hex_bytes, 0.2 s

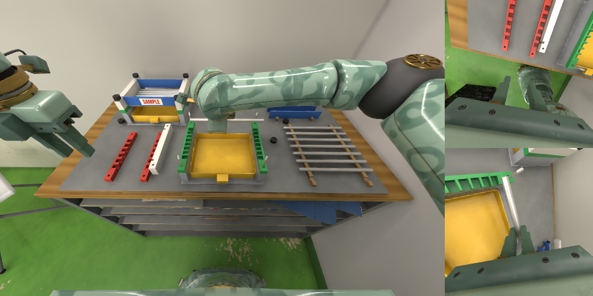R -11 312 382, 1 78 62, 1 -62 78, 11. L -300 236 191, 0 100 1, 100 0 0, 36. Base. Head 0 50. Camera 455, 0 77 64, 100 0 0

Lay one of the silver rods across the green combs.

8817CF8887C87F17FFEE6800800800800800800ACA800800800800800
